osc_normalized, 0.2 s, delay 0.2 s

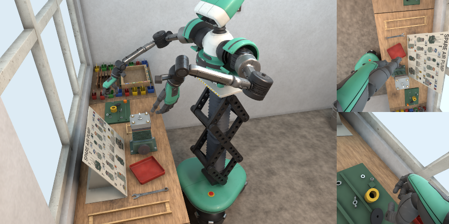R 569 -393 100, -2 5 -100, 100 6 -2, 13, tips 17 27 106, 17 66 108, 6 43 74, -10 40 66, -21 39 60. L 501 302 451, 32 -85 -41, 8 -41 91, 10, tips 69 -88 87, 29 -109 120, 5 -116 127, -18 -110 121, -41 -93 104. Base. Camera 838 1257 1057, -31 -77 -56, -91 40 -4

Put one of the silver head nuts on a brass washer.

[-0.037, -0.137, -0.123, -0.016, -0.004, -0.053, 0.74, 0.000, 0.000, 0.000, 0.000, 0.000, 0.000, 0.000, 0.000, 0.000, 0.000, 0.000, 0.000, 0.000, 0.000, 0.000, 0.000, 0.000, 0.000, 0.000, 0.000, 0.000, 0.80, 0.000, 0.000, 0.000, 0.000, 0.000, 0.000, 0.000, 0.000, 0.000, 0.000, 0.000, 0.000, 0.000, 0.000, 0.000, 0.000, 0.000, 0.000]
